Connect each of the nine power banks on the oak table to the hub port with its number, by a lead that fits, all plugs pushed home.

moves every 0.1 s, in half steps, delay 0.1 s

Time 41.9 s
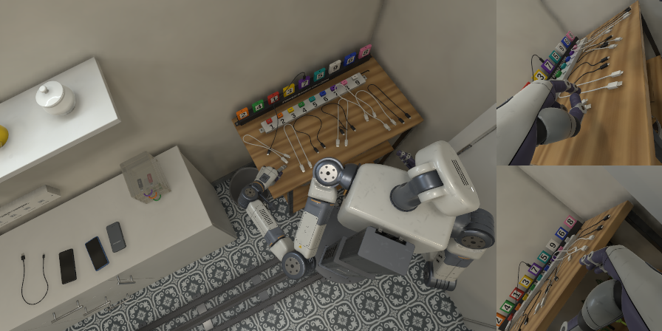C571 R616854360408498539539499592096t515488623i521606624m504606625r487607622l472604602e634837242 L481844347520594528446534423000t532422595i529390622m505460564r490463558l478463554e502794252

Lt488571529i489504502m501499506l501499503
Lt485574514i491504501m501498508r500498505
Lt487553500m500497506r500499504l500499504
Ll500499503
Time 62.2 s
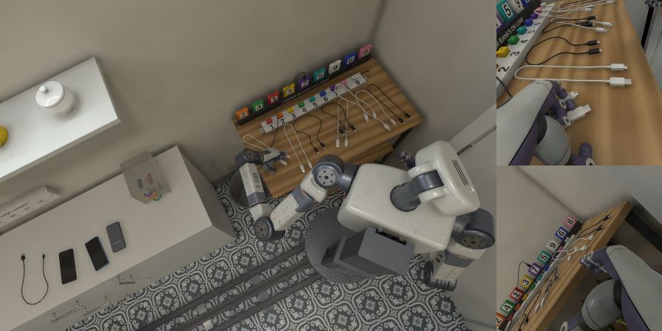C571 R617854360408498539539499592096t515488623i521606624m504606625r487607622l472604602e634837242 L485859364534590472436500423034t516486609i515419610m506456574r490460566l479461560e476811285

hold
hold
hold
hold
L499484506t501488497
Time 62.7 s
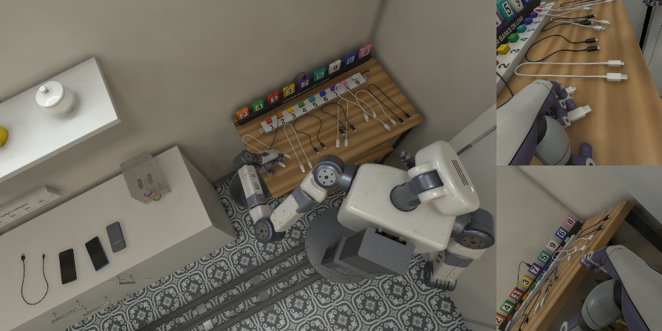C571 R616854360408498539539499592096t515488623i521606624m504606625r487607622l472604602e634837242 L484859362534590472436500423034t516486609i515420610m506456574r490460566l479461560e476811283

L499472514
L496474524t501489498
L491488530t501496500
L488496533t500502499i501505499m500500499r500500499l500500499
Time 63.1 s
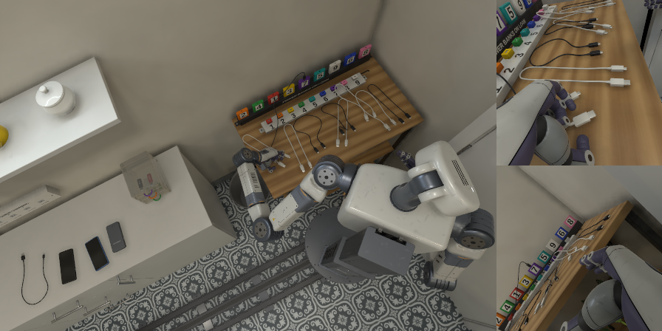C571 R616854360408498539539498592096t515488623i521606624m504606625r487607622l472604602e634837242 L484855365534590472436500423023t517476606i515420610m506456574r490460566l479461560e474810285

L487498531t500504500i501504497m501500500r499500500l501500500
L492498519t500502500i502511498
Lm500500501r500500501l500500501
Lt500499500i501505500
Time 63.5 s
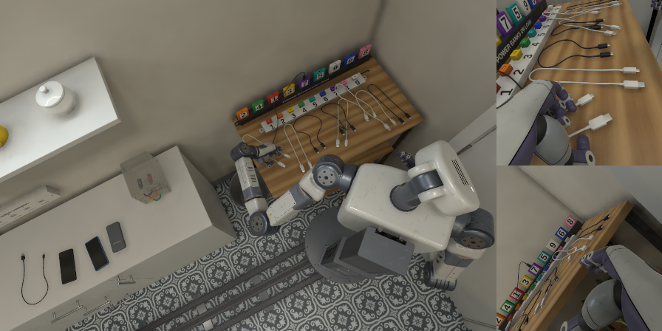C571 R616854360408498539539499592096t515488623i521606624m504606625r487607622l472604602e634837242 L481855371534590472436500423022t517477606i516425608m507456574r490460566l479461559e471810290

L500500500t500497500i500504500
hold
Lt500497500
Li500501499
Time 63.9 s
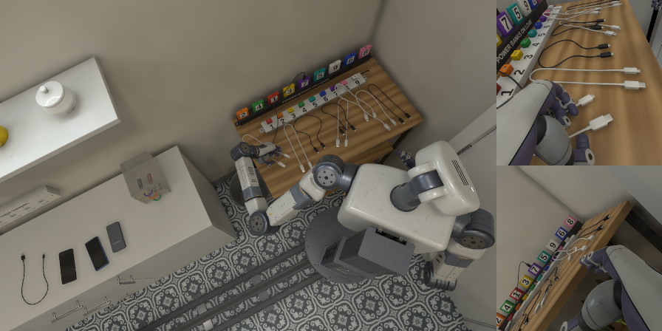C571 R616854360408498539539499592096t515488623i521606624m504606625r487607622l472604602e634837242 L481854371534590472436500423016t517475607i517432608m506456574r490460566l478461560e471810290

L509506492500496500500t500495498i501508497m500500498r500500498l501500498
L525518480500488500500t500500499i500503499m500500499r500500499l500500499
L531530475500486500500t501494497i501508497m500500498r500500498l500500498
L522536482500490500500t500501501i499496501m500500501r500500501l500500501
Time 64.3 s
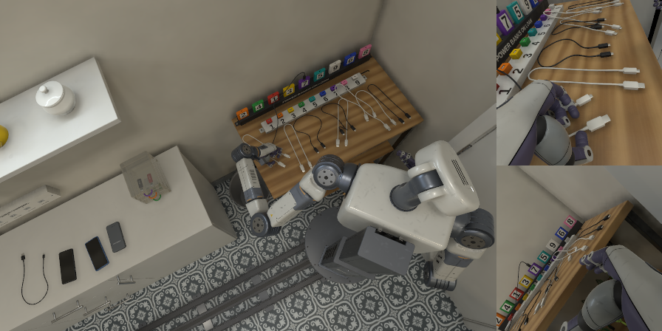C571 R616854360408498539539499592096t515488623i521606624m504606625r487607622l472604602e634837242 L483856369535590473439500421009t517471605i518438606m506456573r490460565l479461559e473811288

L509530492
L502518499t500503502i499495502
Lm500500501
hold
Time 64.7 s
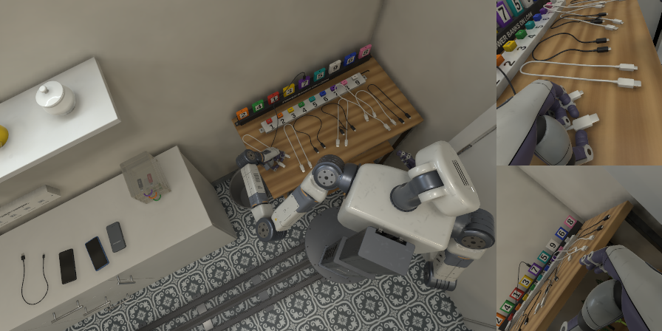C571 R616854360408498539539498592096t515488623i521606624m504606625r487607622l472604602e634837242 L486861367536590475442500418010t518471605i518435607m506457574r490460566l479461560e477813285

Li500498501
Lt500497501i500503501
Li500504501
hold
Lt499497501i500504501
Lt499497500i500504500
Li500505500
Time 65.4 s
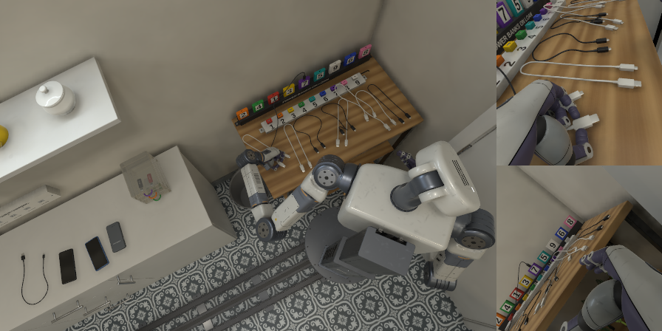C571 R617854360408498539539498592096t515488623i521606624m504606625r487607622l472604602e634837242 L486861367536590475442500418006t518469606i518438607m506457574r490460566l479461560e477813285

Lt499501500i500501500
Lt500499499i501503499m500500499r500500499l500500499
Lt500495498i501505498m500500497r500500497l501500497
Lt500493497i501506497
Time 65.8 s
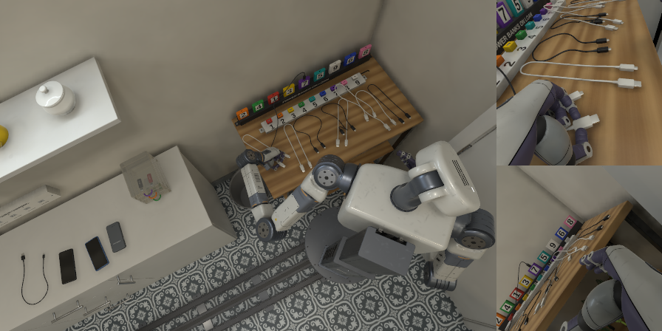C571 R617854360408498539539498592096t515488623i521606624m504606625r487607622l472604602e634837242 L486861367536590475442500418005t518468606i518440607m506457574r490460566l479461560e477813285

Lm500500497r500500497
Li501507497m500500497r500500497l501500497
L499502498t500493498m500500497r500500497
L498480501501500502500
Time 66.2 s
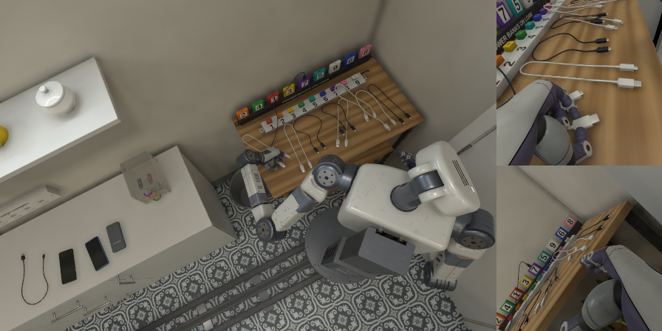C571 R617854360408498539539498592096t515488623i521606624m504606625r487607622l472604602e634837242 L486861367536590475442500418004t518467605i518440607m506456570r490460562l479461556e477813285

L498452504505502506500m500500497r500500497l500500498
L498424520520506518500t500495497i501507497m500500497l500500498
L495416535533512527500t500497499i500504499m500500497r500499497e510512502
L493430552546518535500t500498499m500500497l500499499e518530516
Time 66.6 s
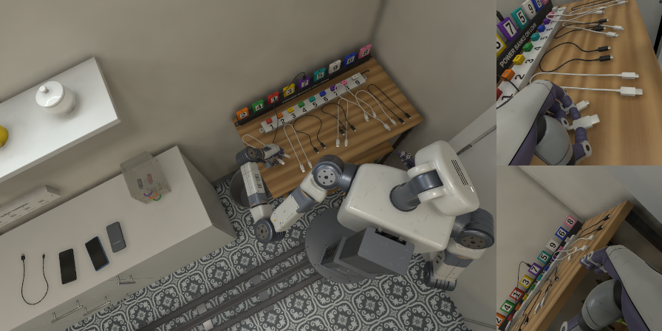C571 R616854360408498539539498592096t515488623i521606624m504606625r487607622l472604602e634837242 L485851370528594482440502420004t518467606i518440608m506456566r491460559l479461553e476811283

L494452562551522534500i501504498m500499498r499498499
L492468569553524537500t501497498i501505497
L490474570555522535500i501504498r499498500l500499500
L490478570554516538500i501505498r500499499
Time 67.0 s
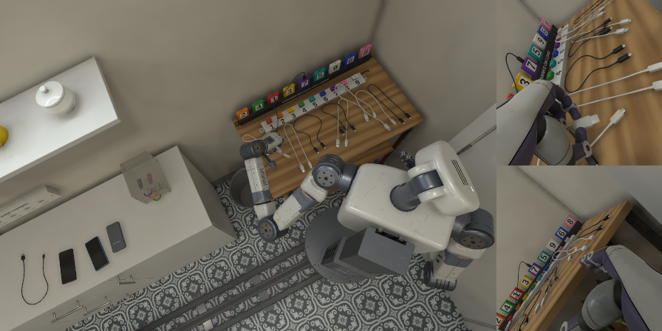C571 R616854360408498539539499592096t515488623i521606624m504606625r487607622l472604602e634837242 L483842383504599513427512433004t518467606i518440608m506456564r490459557l479460552e479816286

L490480570554508538500t500496498i501505497r500499499l500499499
L491480572553500542500t500497499i501505498m500499499l500499499
L491482572551496546500i500504498e541530503
L493484573549492550500e530518499
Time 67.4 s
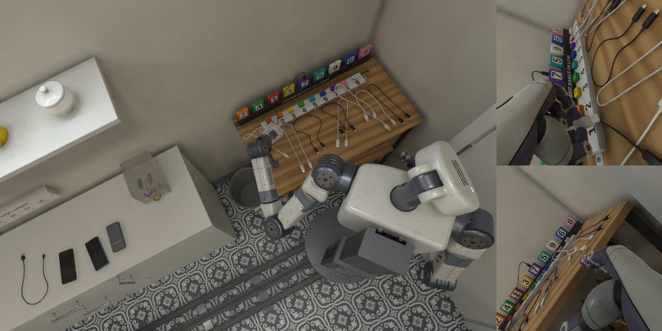C571 R616854360408498539539499592096t515488623i521606624m504606625r487607622l472604602e634837242 L480837398480586547421514441005t519467606i518440608m506455563r490458557l478459551e485822289

L491490572548490549500t500496498i501505497e515506496
L487506573545492546500t500495498i501506497e508506501
L479526572541498544500t500494497i501507496r500499499e495500507
L477540563533502535500t500493497e485498513
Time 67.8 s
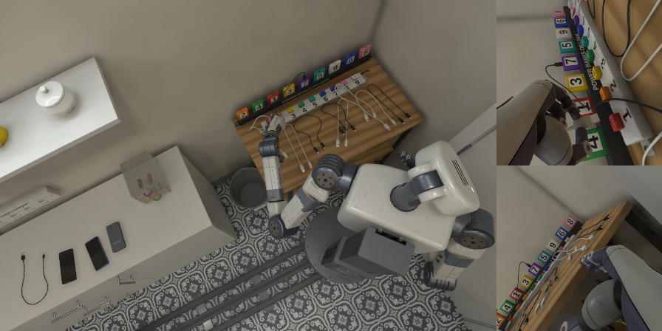C571 R616854360408498539539498592096t515488623i521606624m504606625r487607622l472604602e634837242 L477835414453556568420506440005t519467606i518440608m506455563r490457557l478458551e488825289

L478540546525502524500e479494512
L487528526513502513500
L495512509505500506500t500496498i501505497
Lt500498499i501503498
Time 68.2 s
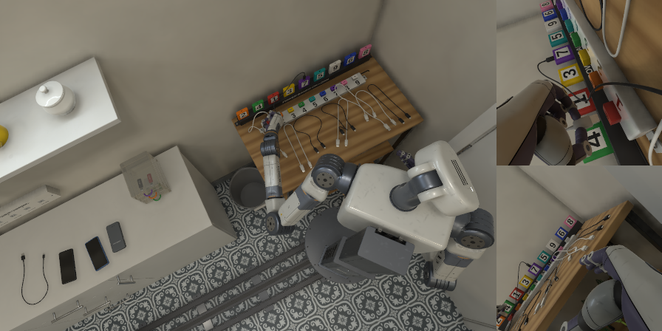C571 R616854360408498539539499592096t515488623i521606624m504606625r487607622l472604602e634837242 L473840422447538576419503442005t518467606i518440608m506455563r490457556l478458551e486824292

Lm500501501r500501501
Ll500500501
Lm500501502
hold
hold
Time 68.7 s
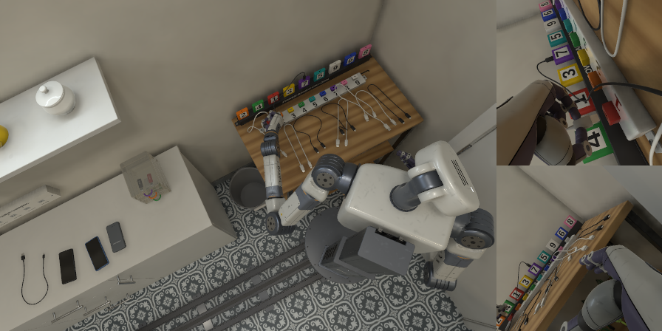C571 R616854360408498539539499592096t515488623i521606624m504606625r487607622l472604602e634837242 L473841422446538576419503441004t518467606i519440608m506456564r490458557l478458552e486824292

L500504500497508500500
L498508501493516498500
L497512500492520499500
L497512500493518498500
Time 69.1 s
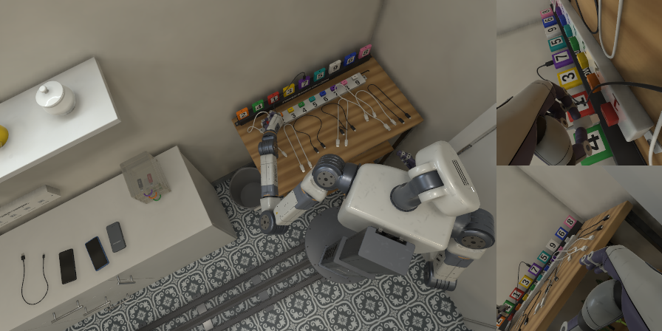C571 R617854360408498539539499592096t515488623i521606624m504606625r487607622l472604602e634837242 L473841423452540578415502447004t518467606i519440608m506456565r490458557l478458552e480820292

L500508500494512499500
hold
hold
hold
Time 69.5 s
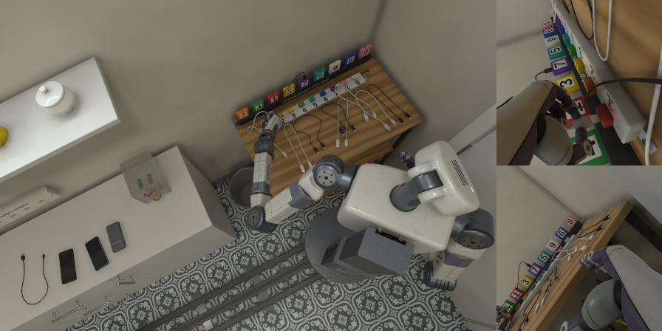C571 R616854360408498539539499592096t515488623i521606624m504606625r487607622l472604602e634837242 L473843423457543580412500453004t518467606i519440608m506456565r490458557l478458552e469810293

hold
L500500500502490499500
L501500502502482499500
L501500502500478497500
L500500503499478498500
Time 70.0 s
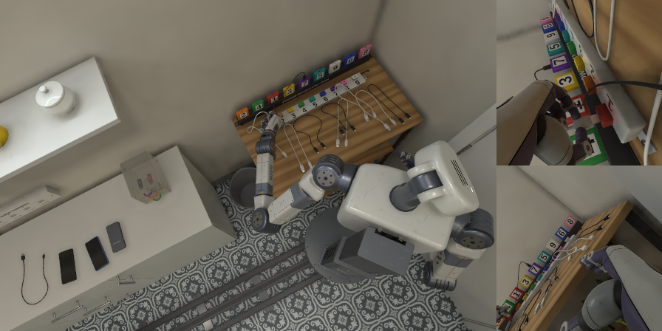C571 R616854360408498539539498592096t515488623i521606624m504606625r487607622l472604602e634837242 L473843423453542578415501448004t518467606i519440608m506456565r490458557l478458552e475816293

L498502501500486500500
hold
L499500498500498500500
hold
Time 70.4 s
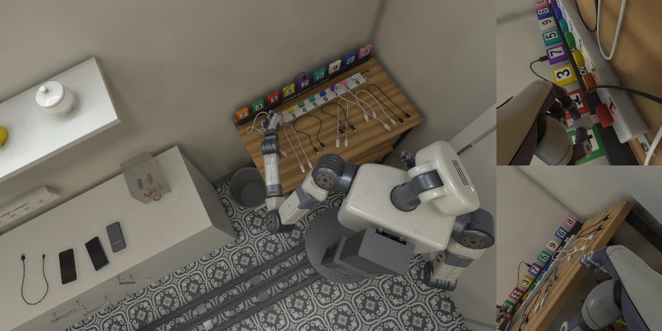C571 R616854360408498539539499592096t515488623i521606624m504606625r487607622l472604602e634837242 L473843423446543573420501440004t518467606i519440608m506456565r490458557l478458552e486825293

hold
hold
L500500500501508502500
L500500500501514502500
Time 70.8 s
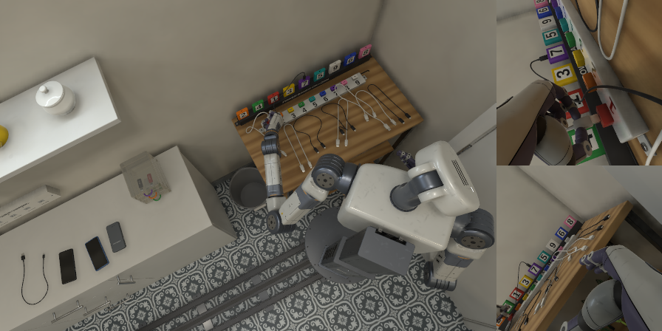C571 R616854360408498539539499592096t515488623i521606624m504606625r487607622l472604602e634837242 L473843423446543572421502439004t518467606i519440608m506456565r490458557l478458552e486826293

L500500500500518500500
L500500500500516500500
hold
hold
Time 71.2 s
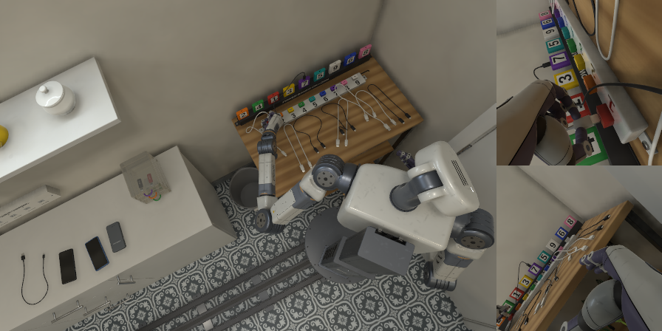C571 R616854360408498539539498592096t515488623i521606624m504606625r487607622l472604602e634837242 L473843423453542577415501448004t518467606i519440608m506456565r490458557l478458552e474816293

hold
hold
hold
L500502500500506500500e483482501
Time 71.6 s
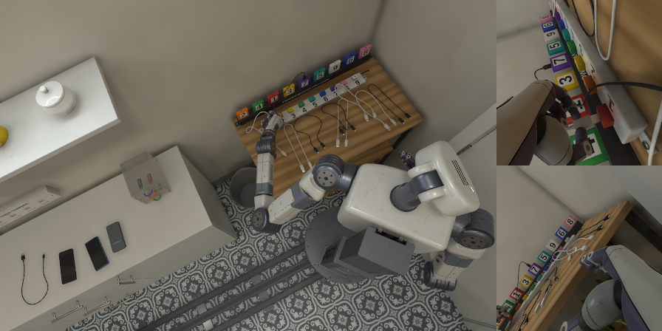C571 R616854360408498539539499592096t515488623i521606624m504606625r487607622l472604602e634837242 L473843423454542578414501449004t518467606i519440608m506456565r490458557l478458552e473814293

L500502500503508500500e467464504
L498504501
L500506500
L500506500
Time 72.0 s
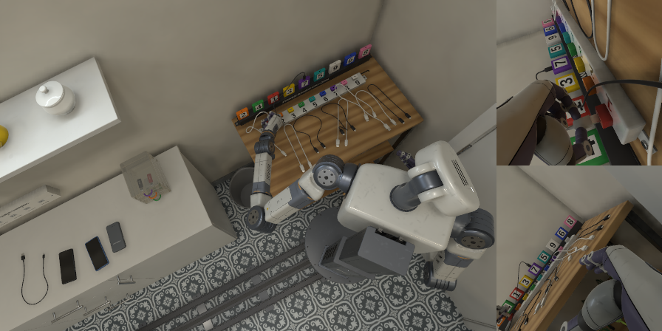C571 R616854360408498539539498592096t515488623i521606624m504606625r487607622l472604602e634837242 L473843423457541580412502452004t518467606i519440608m506456565r490458557l478458552e469810293

L500508500
Lt501497499i500504498
Lt501496499i500505498m500500499
L500504500t502496498i501506497r500499499l501500499
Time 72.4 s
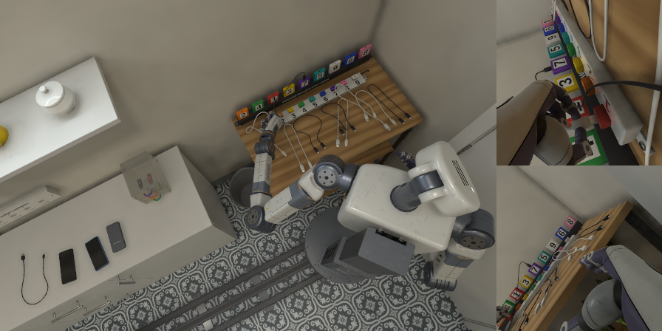C571 R616854360408498539539498592096t515488623i521606624m504606625r487607622l472604602e634837242 L473844423456541580413502452004t518467606i518440607m506456565r490458557l478458552e468809293

Lt501495498m500499498
Lt501494498i501507497
hold
Lt502493497i502508496
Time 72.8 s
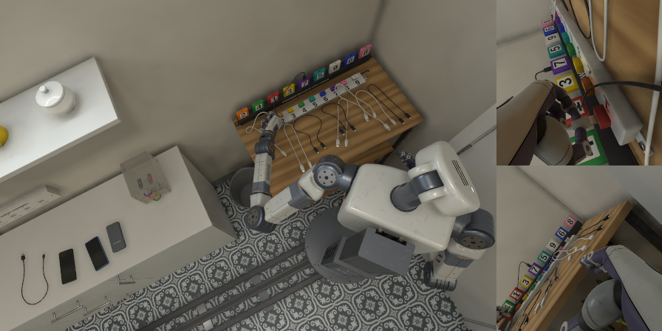C571 R616854360408498539539498592096t515488623i521606624m504606625r487607622l472604602e634837242 L473844423457541580413502452005t518467606i518440608m506455563r490457556l479458551e468809293

L498502501496504498500
L498500501493508498500e479480509
L498500501493506498500
L498500501
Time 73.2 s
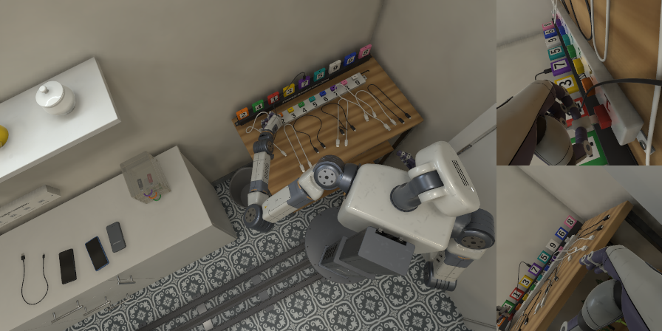C571 R616854360408498539539498592096t515488623i521606624m504606625r487607622l472604602e634837242 L473844423459544580411501454004t519467606i519440608m506455563r490457556l479458551e466807294

hold
hold
Lt500496498i500506497
Lt500498499i499504498e509510498
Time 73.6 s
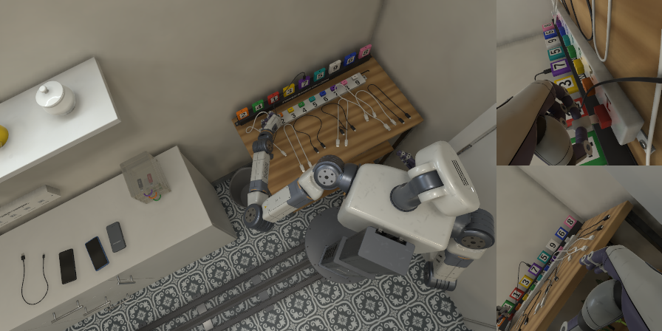C571 R616854360408498539539499592096t515488623i521606624m504606625r487607622l472604602e634837242 L473844423460544580411501454004t519467606i519440608m506455563r490457556l479458551e466807295

L500502500i500504498m500501501r499500501l500500501e516518497
L500504500e519520498
L502508499m500501502r500501501e512514498
L500510500t501497499i501505498m500500501e506506501
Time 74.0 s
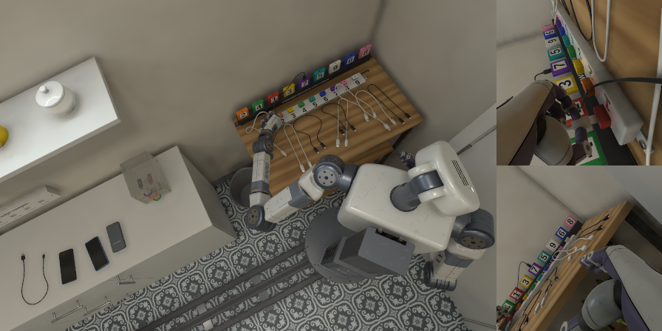C571 R616854360408498539539499592096t515488623i521606624m504606625r487607622l472604602e634837242 L473844423460544580411501454004t518467606i518440608m506456564r490457557l478458552e468809294

Le501502502
Lt501496499i501506497m500499499r500499499l500500499
Lt501495498i501507496
Lt501494498i501508496
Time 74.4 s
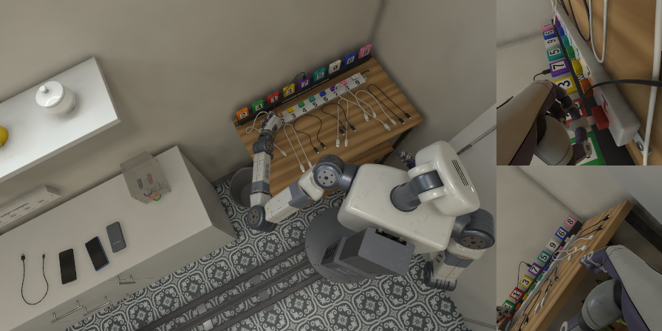C571 R616854360408498539539498592096t515488623i521606624m504606625r487607622l472604602e634837242 L473845423460544580411502454004t518467606i518440608m506455564r490457557l478458552e469810294

Lt501493498m500500499
L500502500498498501500r500500499
L500500500497492500500e512514498
L500498500497490500500e514516499
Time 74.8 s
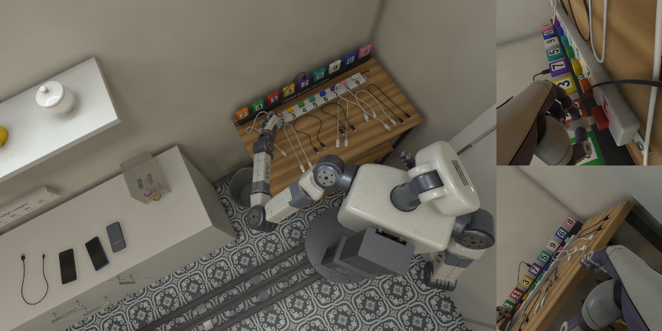C571 R616854360408498539539498592096t515488623i521606624m504606625r487607622l472604602e634837242 L473845423459545579411501454004t518467606i518440608m506455563r490457556l478458551e469810294

hold
Lt501496498i501506497
L500500500t501498499i501504498
Lm500500501r500500501l501500501
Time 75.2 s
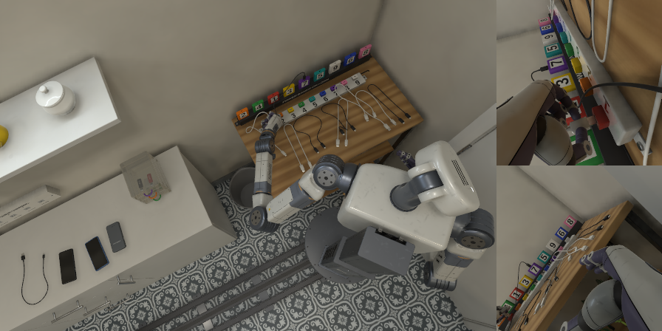C571 R616854360408498539539499592096t515488623i521606624m504606625r487607622l472604602e634837242 L473845423456546577413501450004t519467606i518440608m506455563r490457556l478458551e471813294

hold
L503500500496500501500t500497499m500500502
L503498500491498502500
hold
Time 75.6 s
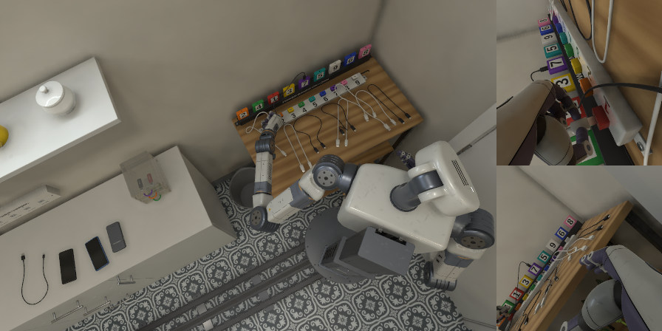C571 R616854360408498539539498592096t515488623i521606624m504606625r487607622l472604602e634837242 L474845423456547577413499450005t519467606i518441608m506455564r490457557l478458552e471813294

Lr500501501
hold
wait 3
L500502500
L500506500
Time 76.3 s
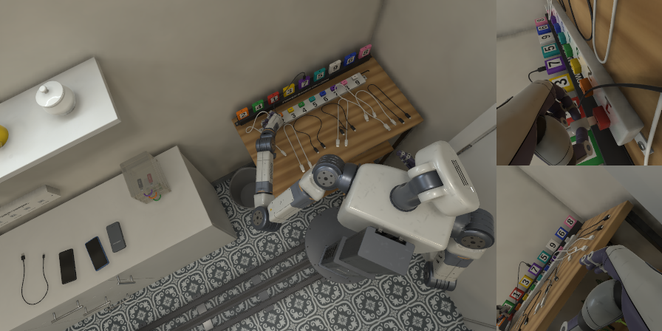C571 R616854360408498539539499592096t515488623i521606624m504606625r487607622l472604602e634837242 L474844423455548575414498450005t519467606i518441608m506455565r490458558l479458552e473815294

L500508500
L500508500
Lt500496499i500505498
Lt501495498i501505497m500500499r499499499
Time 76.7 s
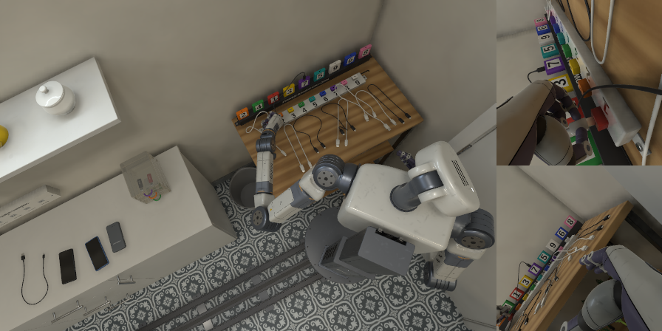C571 R616854360408498539539498592096t515488623i521606624m504606625r487607622l472604602e634837242 L474845423455548575414498450005t518467606i518441608m506455565r490458558l479458552e473815294

Li501506497l500500499
Lt501494497i501507496m500500498r500499498
Lt501493497
L500500500500496500500t501492497i502508496
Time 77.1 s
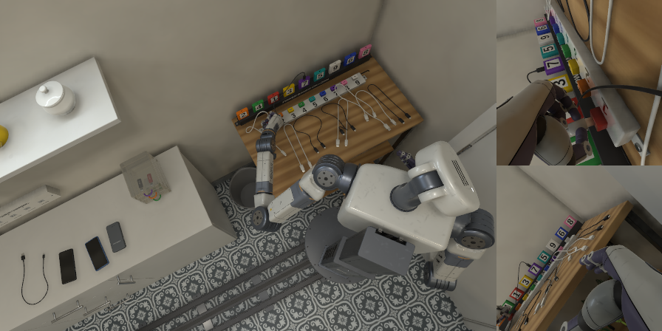C571 R616854360408498539539498592096t515488623i521606624m504606625r487607622l472604602e634837242 L474846423455548575414498450005t518467607i518441608m506455564r490457557l478458551e473815294

L500498500500488500500
L500498500499484498500
Lt500495498i500506497
L500500500500496500500t500497499i500504498
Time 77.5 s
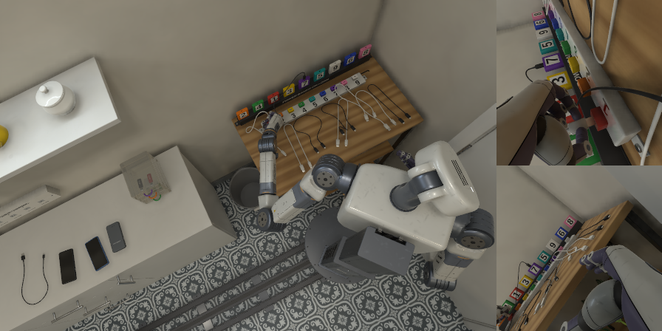C571 R616854360408498539539499592096t515488623i521606624m504606625r487607622l472604602e634837242 L473845422450548572417498444004t519467607i519441608m506455563r490457556l478458551e479820294

Lm500500501r500500501l500500501
Lt500497498
Lm500500502r500501501
L501498502498496504500
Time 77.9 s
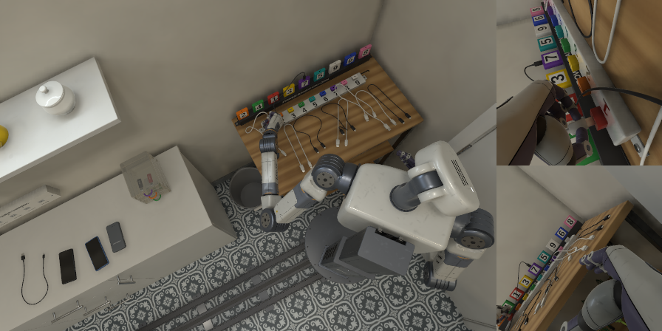C571 R616854360408498539539498592096t515488623i521606624m504606625r487607622l472604602e634837242 L473845422449548571418498443005t519467607i518441608m506455564r490457557l478458552e480822294

L501498502498492507500
hold
L500500500500496503500
L500500500
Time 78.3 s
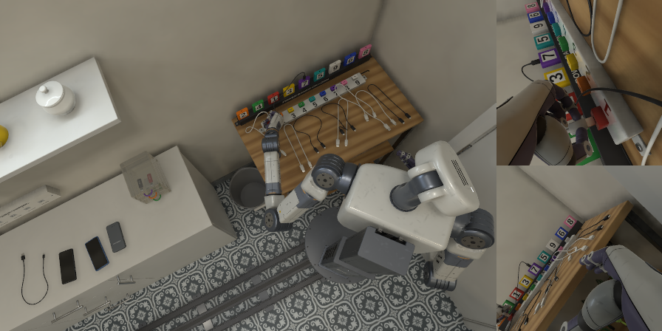C571 R616854360408498539539499592096t515488623i521606624m504606625r487607622l472604602e634837242 L473845423445547569420495440005t519467607i518441608m506455565r490458557l478458552e484825295

hold
hold
L501500502500498497500
L500500503501494494500
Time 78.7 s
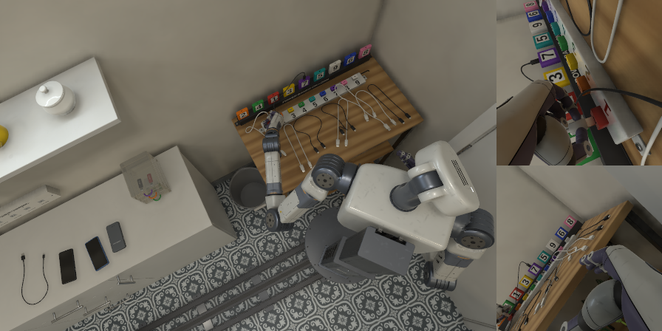C571 R616854360408498539539499592096t515488623i521606624m504606625r487607622l472604602e634837242 L473845423445547569421495439005t519467607i518441608m506455565r490458557l478458552e485825295

L498502501
L500506500
L500508500
L500508500
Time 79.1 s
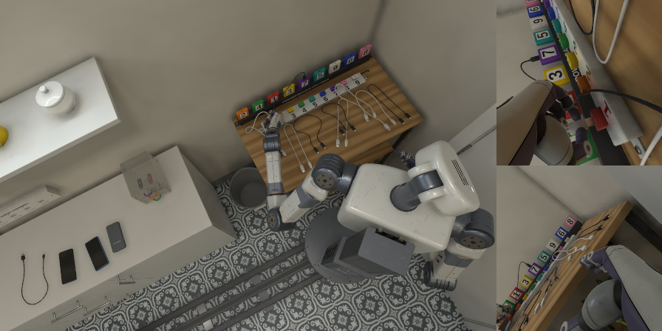C571 R616854360408498539539499592096t515488623i521606624m504606625r487607622l472604602e634837242 L473846423444548567422497437005t519467607i518441608m506455565r490458557l478458552e487827296

Lt501496498
Lt501495498i501505497m500500499
Lt501494498i501506497r499499499
Lt501493497i501507496m500500498l501500499
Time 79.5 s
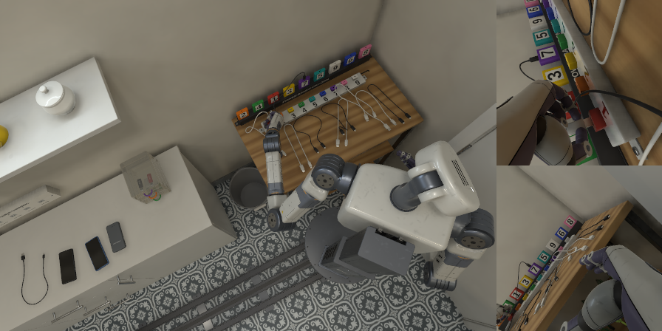C571 R616854360408498539539499592096t515488623i521606624m504606625r487607622l472604602e634837242 L473846423444548567422497437005t518467606i518441608m506455565r490458557l478458552e487827296

hold
L499500498l500500499
L499498496r500500499
L499496496t501492497i502508496
